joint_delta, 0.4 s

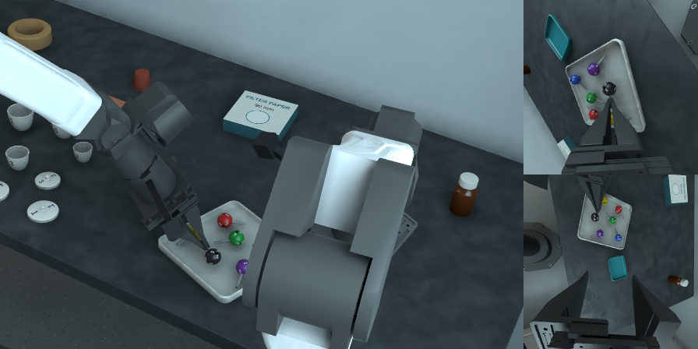R joints 1 -7 126 37 79 111, 400 -219 150, 40 21 -89, 89 -34 31, 75. L joints 35 41 93 15 81 85, 450 -59 29, 32 -42 -85, -64 56 -52, 3. Camera -386 -380 852, 76 22 -61, 34 -94 8

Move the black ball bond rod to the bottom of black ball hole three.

R501500500500500502499 L500506503491500500497
